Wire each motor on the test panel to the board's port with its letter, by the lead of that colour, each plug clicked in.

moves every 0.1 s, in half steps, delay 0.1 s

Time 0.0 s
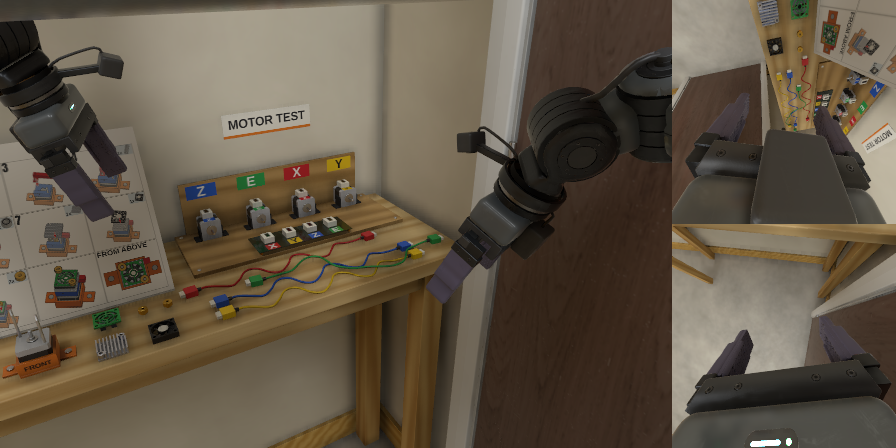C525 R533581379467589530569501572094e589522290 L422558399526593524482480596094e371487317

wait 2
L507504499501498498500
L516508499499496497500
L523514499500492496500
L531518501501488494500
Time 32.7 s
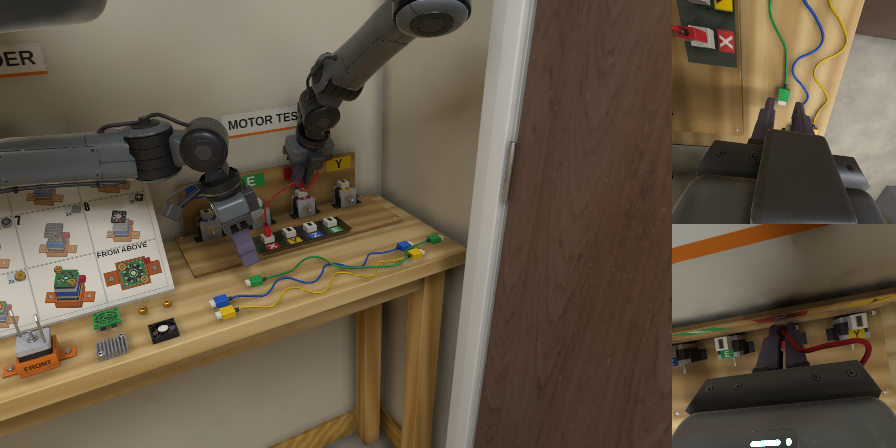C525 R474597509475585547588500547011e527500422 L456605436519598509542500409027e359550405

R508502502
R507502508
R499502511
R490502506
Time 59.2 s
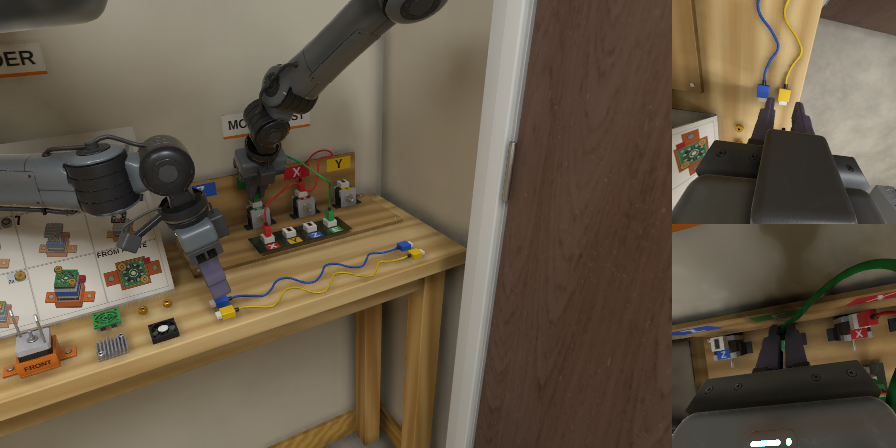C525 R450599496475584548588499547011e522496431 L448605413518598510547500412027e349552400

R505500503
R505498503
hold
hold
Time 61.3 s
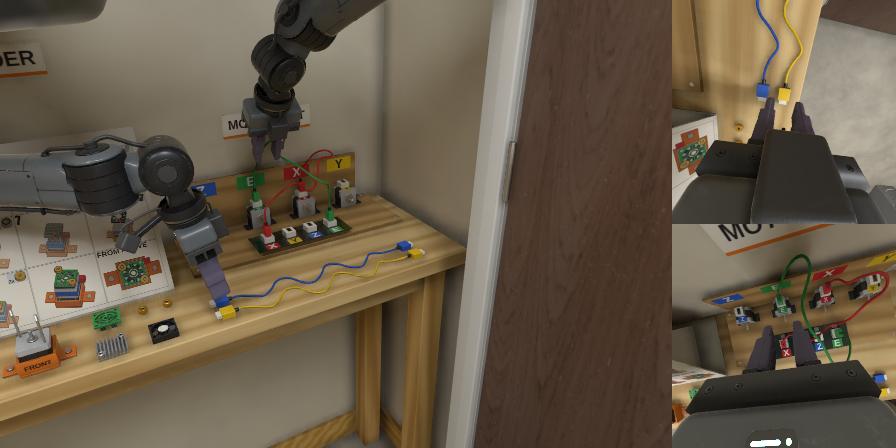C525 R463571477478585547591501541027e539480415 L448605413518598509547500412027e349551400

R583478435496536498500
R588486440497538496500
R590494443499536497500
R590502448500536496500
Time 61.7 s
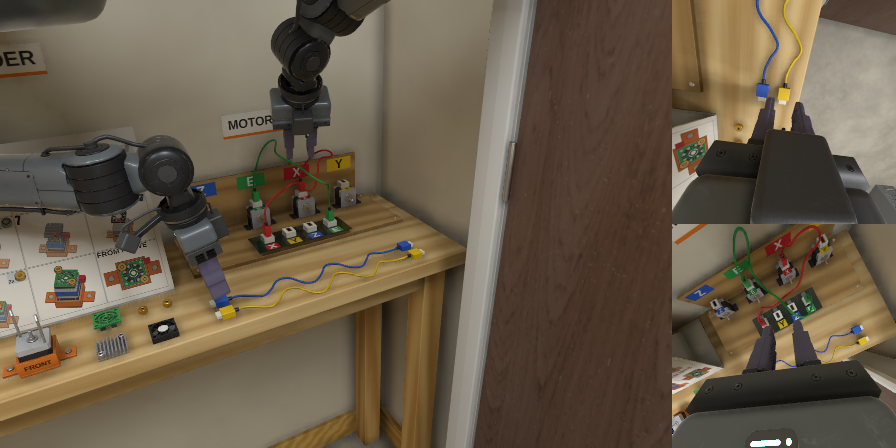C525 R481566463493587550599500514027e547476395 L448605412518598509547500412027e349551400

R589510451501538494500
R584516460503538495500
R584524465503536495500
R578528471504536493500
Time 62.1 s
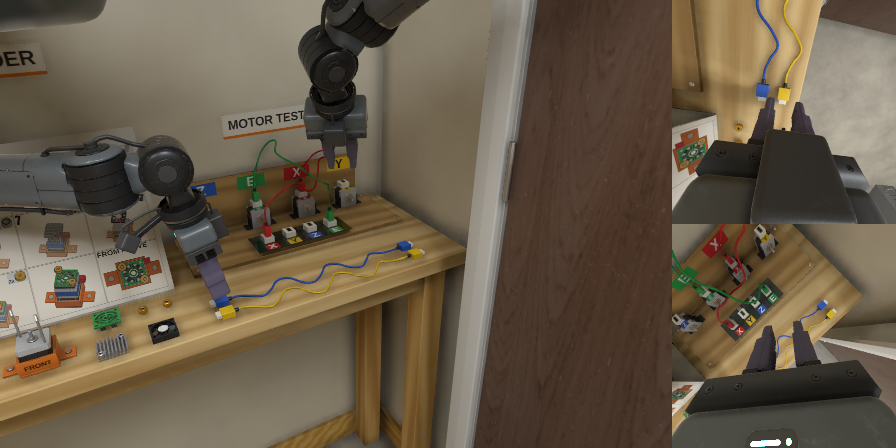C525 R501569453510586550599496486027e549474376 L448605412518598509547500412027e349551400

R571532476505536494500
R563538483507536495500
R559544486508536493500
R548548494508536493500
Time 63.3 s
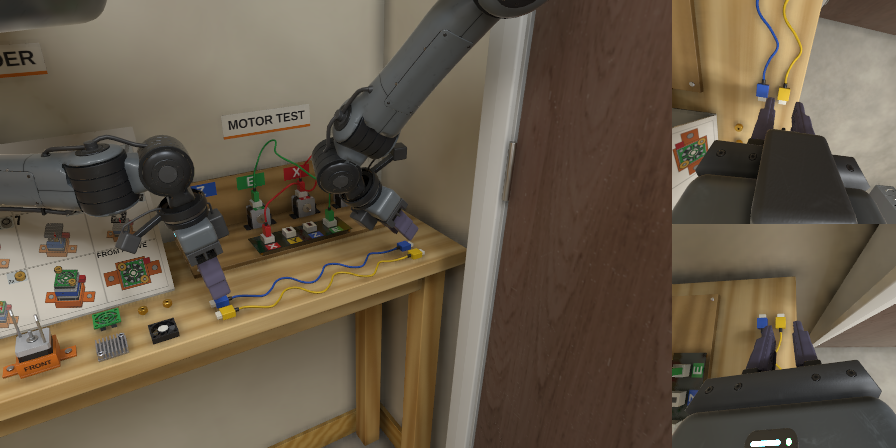C525 R527601452557572539559497420027e543493395 L448605412518598510547500412027e349552400

R494536512505518498500
R497518505503510499500
hold
hold
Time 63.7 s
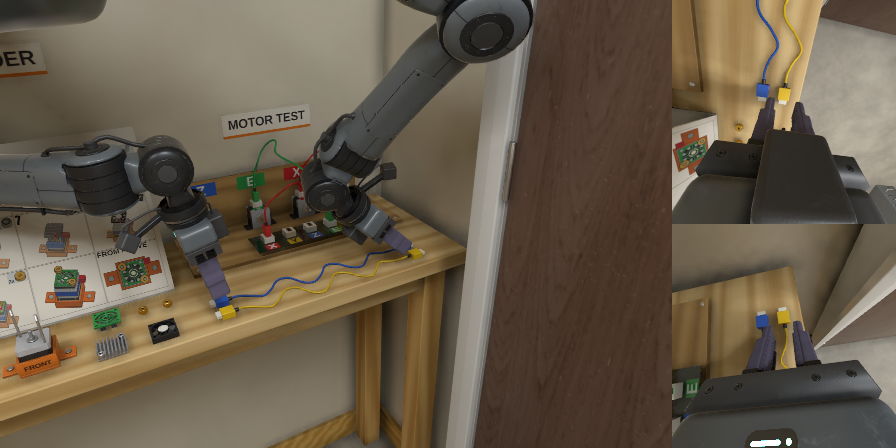C525 R526610454564569533546500411027e537505398 L448605412518598510547500412027e349552400

hold
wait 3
R507506504503500495500 L495524497
R516514508506500488500 L491546495500502500500
R519518512508498484500 L489552494
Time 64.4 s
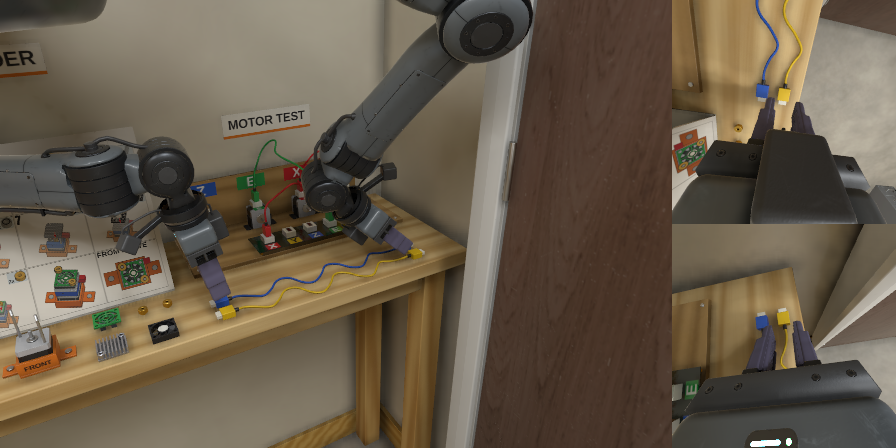C525 R526610454564569534547500412027e537505399 L448606412519598510547500412027e349552399

R522516514509498482500 L493544496
R522516514508500489500 L496532495
R521516511503500495500 L496520498
R516512508
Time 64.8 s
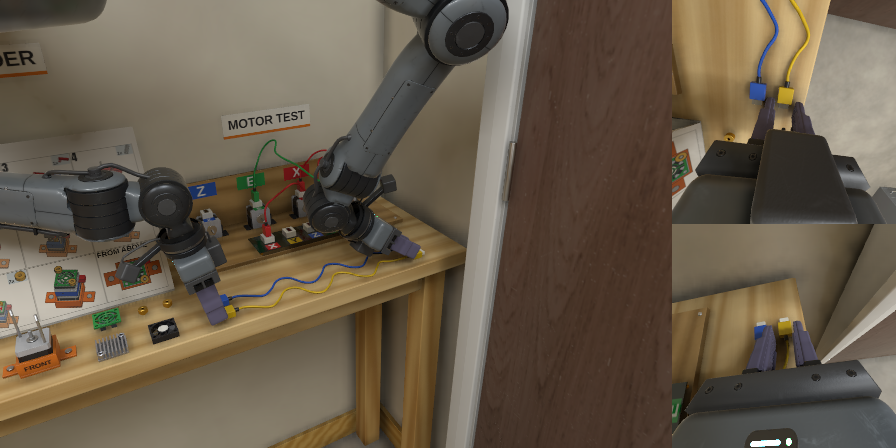C525 R531614458572558539547500412027e532507408 L446617411518598509546500411027e348552395

R511508506500500500500 L500502500
R505506503
hold
hold
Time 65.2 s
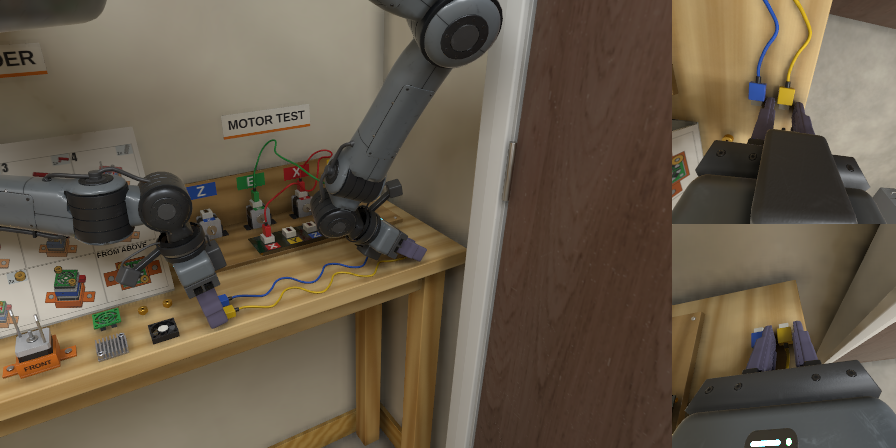C525 R534616459572557539547500412027e531507409 L446618411518598509546500411027e348552395

R498500499500500500473 L500502500500500500473
hold
R500500500
hold
hold
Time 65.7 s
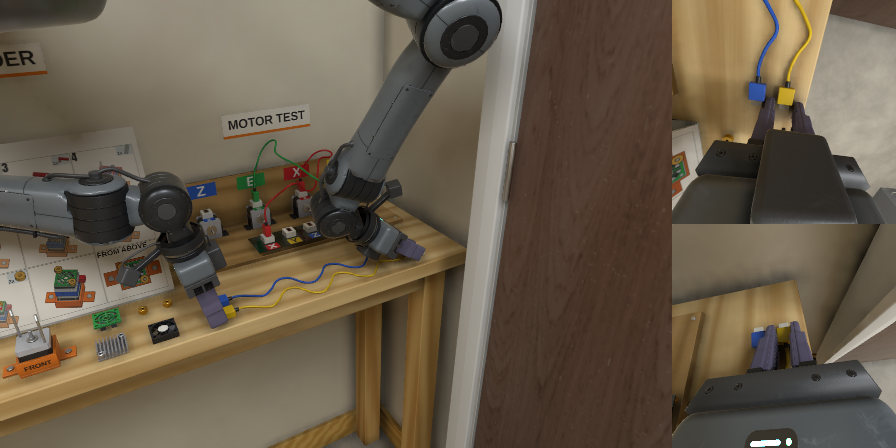C525 R534616459572557539547500412019e531507409 L446618411518598510546500411025e348552395

hold
hold
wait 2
R500480500496500507500 L500476500
R497460501493498517500 L501450503500498496500
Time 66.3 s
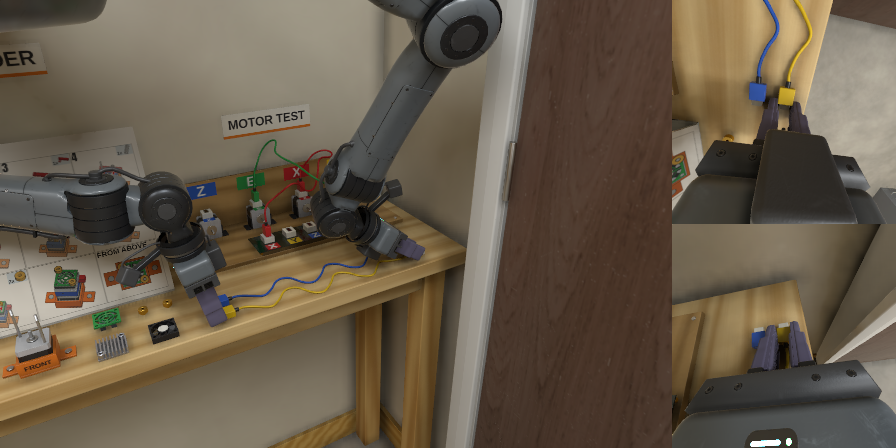C525 R534616459572557539547500412019e531507409 L446618411518598510546500411019e348552395

R491456504493494526500 L502434517503496486500
R479466505493490530500 L500434527504494475500
R468472506494488533500 L497442532505492469500
R466476505493488535500 L499450536507490465500
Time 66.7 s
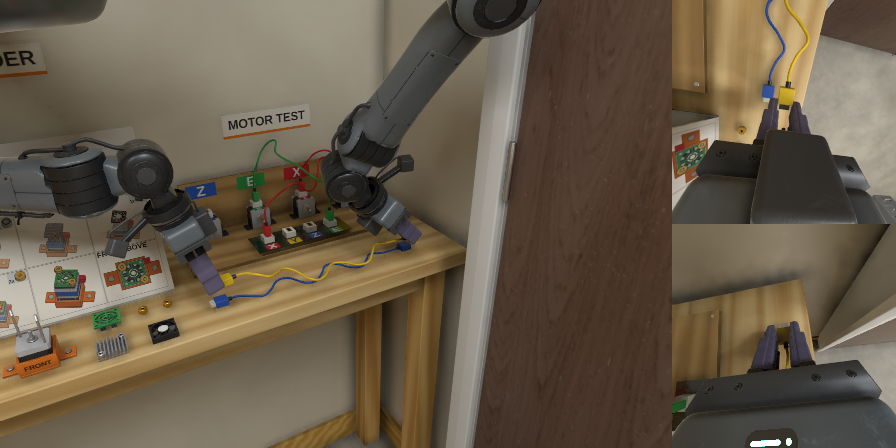C525 R530607460557573539552505414019e540498400 L446604415531594512549495413019e342552396

R467478507491488534500 L501454537508490463500e448494466
R464480508490488533500 L499458536508490463500
R458482512488488532500 L498464538507490465500
R456484511485490533500 L498468538507490465500
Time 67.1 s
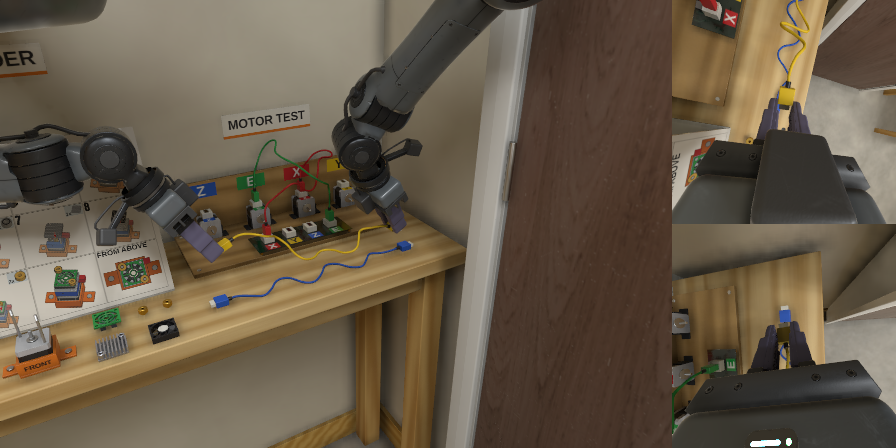C525 R522602461532587537557514419019e544491394 L445594423554582520553486416019e330551389

R453486512483492532500 L498472538507490465500
R452488513482492531500 L497478532506492467500
R449490516480492530500 L498484526504494475500
R448492518478492529500 L499488520503494481500
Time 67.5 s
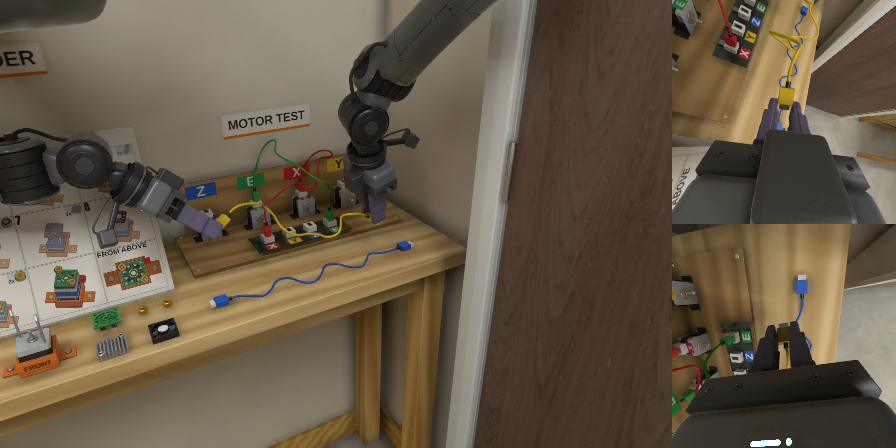C525 R513599464511595528558517421019e544488396 L445589430569567527554477419019e322548384

R444496516476494528500
R442498517474498527500
R441500519475498526500
R441500519475500526500e468512562 L500500500
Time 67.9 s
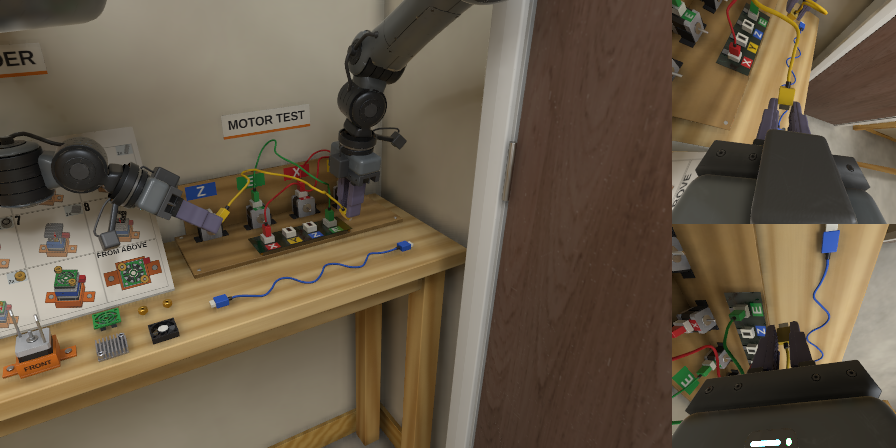C525 R499598468486599509558515420019e541490405 L445587433574561530554473420019e320548383

R440502520474502525500
R440504520472502524500
R436508519472504524500
R436510519472506524500
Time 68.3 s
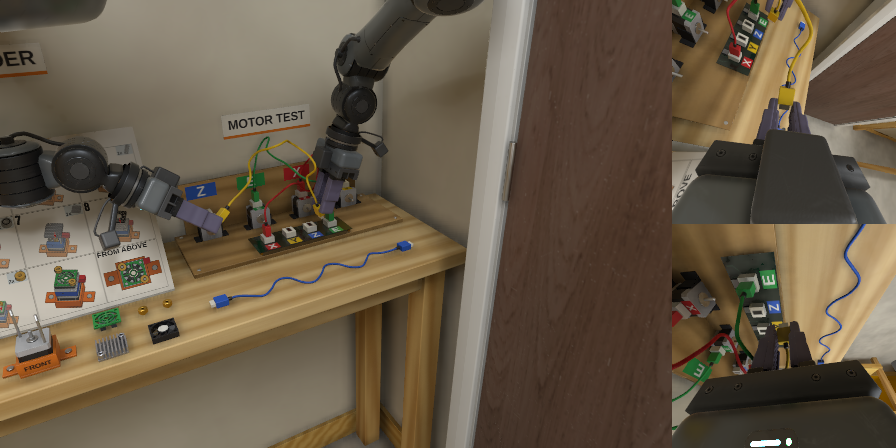C525 R486599472467594489554509416019e532494419 L445587433574561530554474420019e320548383

R438510519475508523500
R444512520476508519500
R461522514482504513500
R478528507492502507500
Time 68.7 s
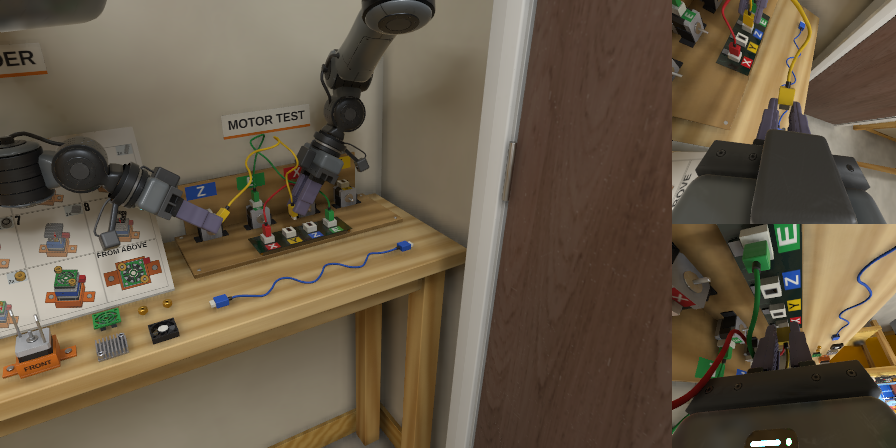C525 R474601476453585476549502413019e518500433 L445587433574561530554474420019e320548383

R493520501
R500508500
R502500501500500500500
R500500500
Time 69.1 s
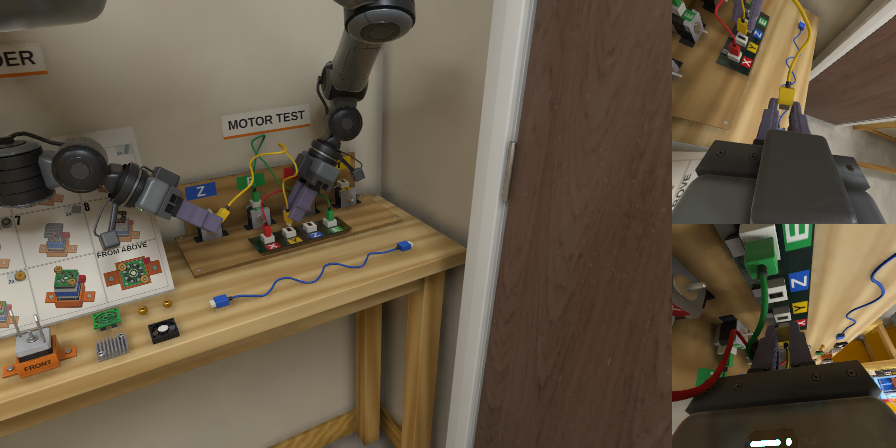C525 R471605477450582473548500412019e512503436 L445587433574561530554474420019e320548383

hold
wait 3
R500506500
R498514499
R498516499
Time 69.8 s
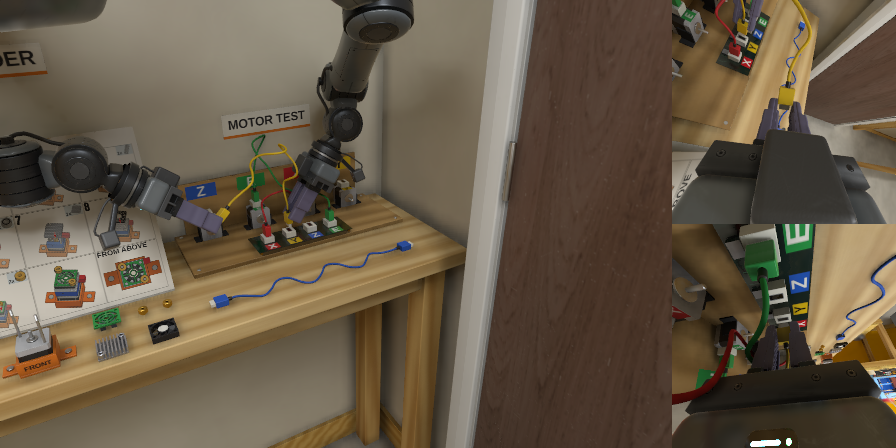C525 R471606477450582473548500412019e511503436 L445587433574561530554474420019e320548383

R500514500
R501512498
R499512497
R500518496
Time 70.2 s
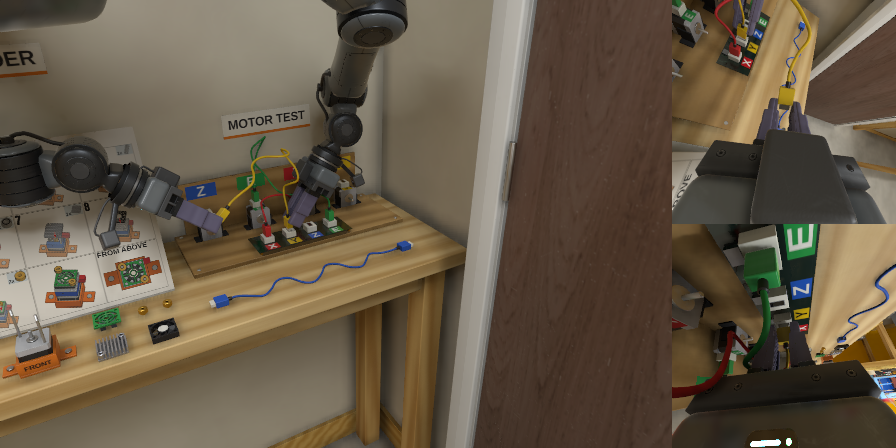C525 R471608477449582473548500412019e509505437 L445587433574561530554474420019e320548383

R499524493
R499526493
hold
hold
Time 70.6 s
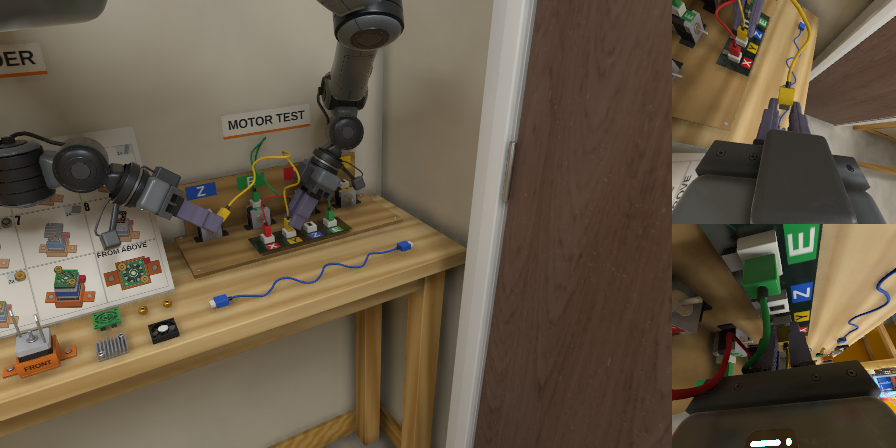C525 R471610477449581473548501412019e508506437 L445587433574561530554474420019e320548383

hold
hold
R499518493
R499520493
R499518493
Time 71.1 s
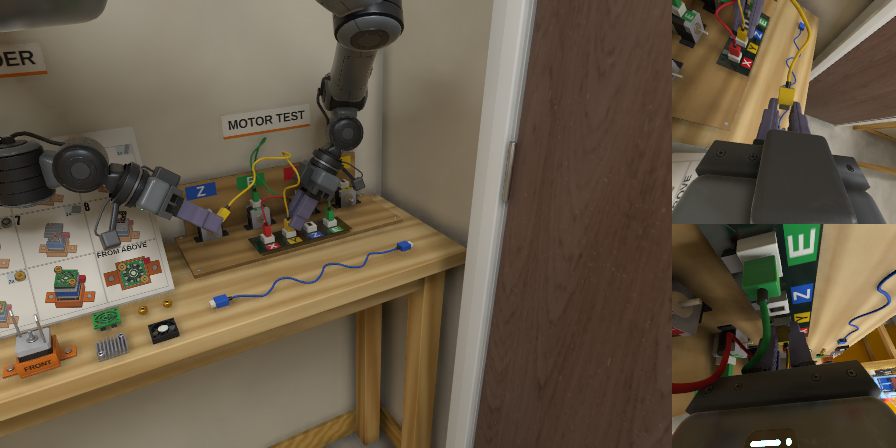C525 R471610477449581473548500412019e508506437 L445587433574561530554474420019e320548383

R499514493
R501506494
R503498495
hold
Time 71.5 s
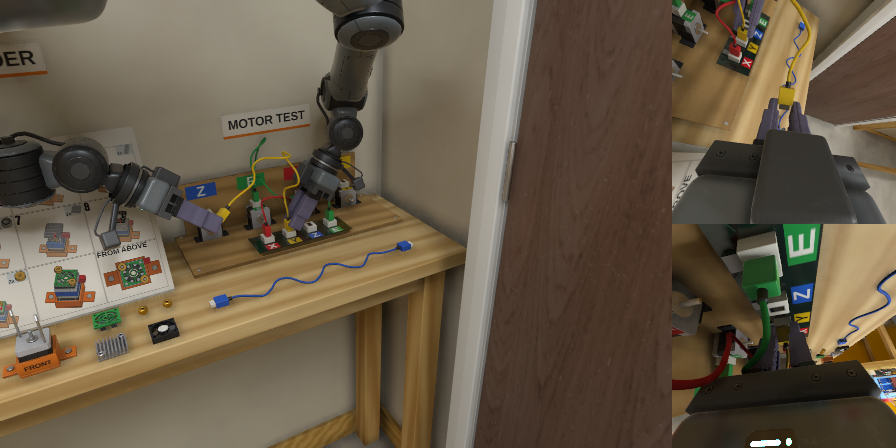C525 R471610477449582473548501412019e508506437 L445587433574561530554474420019e320548383

R503498495
hold
hold
R501500498
R500502500498500499510
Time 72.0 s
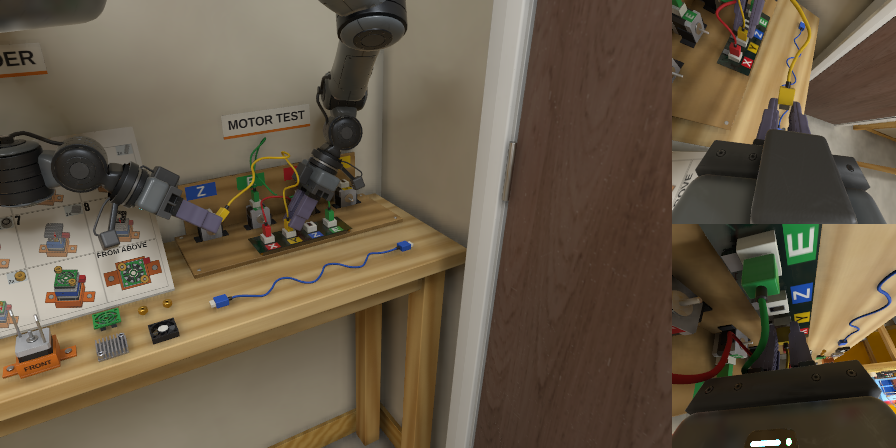C525 R471610477450582474548501412019e509506437 L445587433574561530554474420019e320548383

R500502500498500499508
hold
hold
R501498503
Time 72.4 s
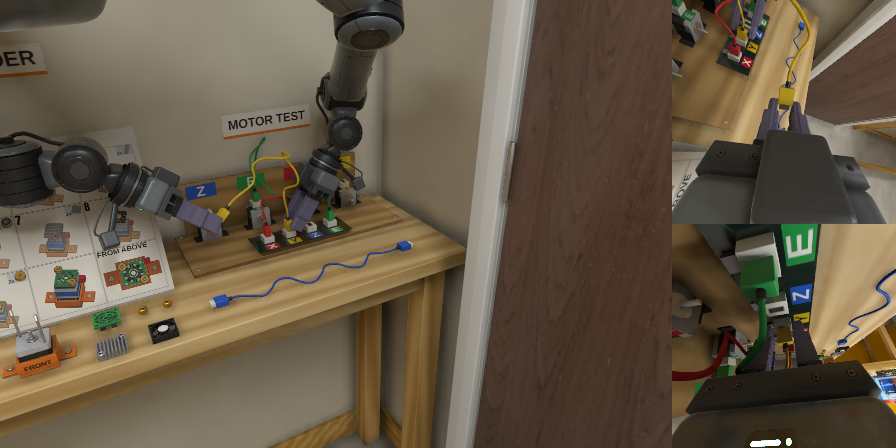C525 R471610477450582473547500412026e508506437 L445587433574561530554474420019e320548383

R511480508
R524458510502498501500
R531444501510494507500
R531442484519490512511
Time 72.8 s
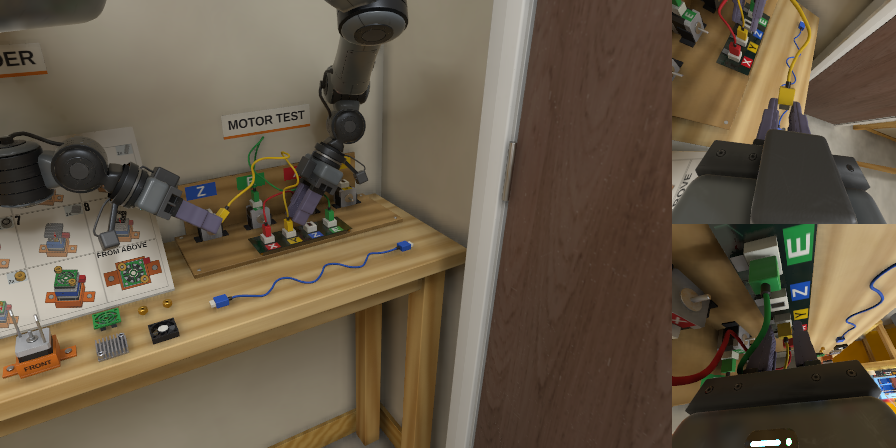C525 R474605478450582473548500412027e510503437 L445587433574561530554474420019e320548383

R526450468524488515500
R515458458527486517500
R508464455529484518500
R505464455530482516500
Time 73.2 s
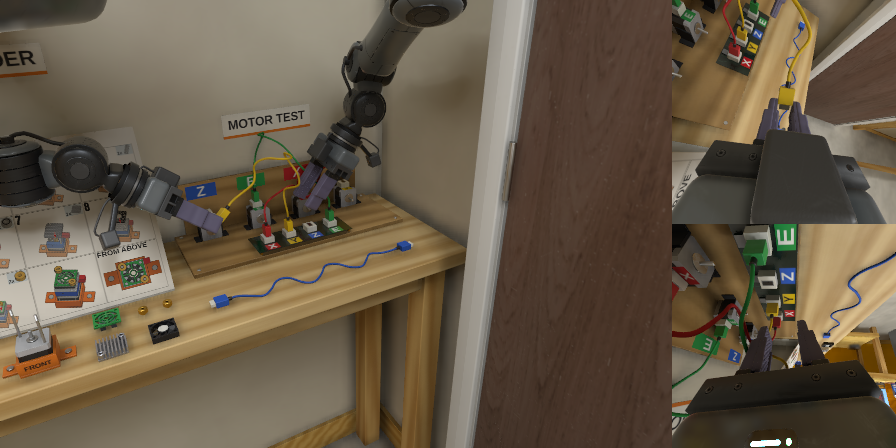C525 R479594472444581482555521419037e529497422 L445587433574561529554473420019e320548383

R504466457528482515500
R503468456528482515500
R499470454528482515500
R496470455529482513500
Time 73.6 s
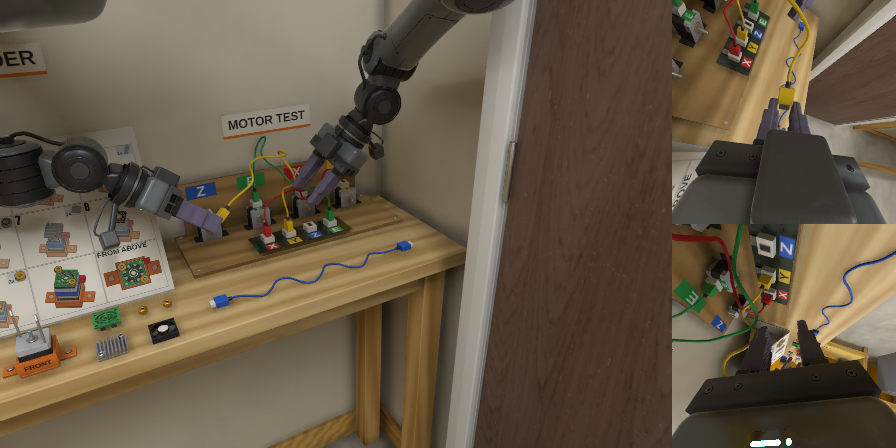C525 R480586462436577492561544434038e540492406 L445587433574561529554474420019e320548383

R492472455529482513500
R489474456530480511500
R486476454528478510500
R481478454527478509500
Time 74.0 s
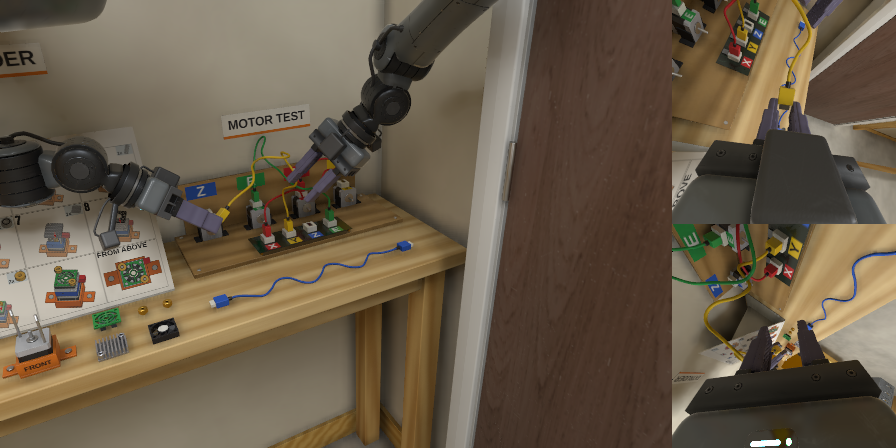C525 R479581454431572499564561453038e545487392 L445587433574561529554473420019e320548383

R475482453528476508500
R469484455528476508500
R466488457526474507500
R460492456523472503500
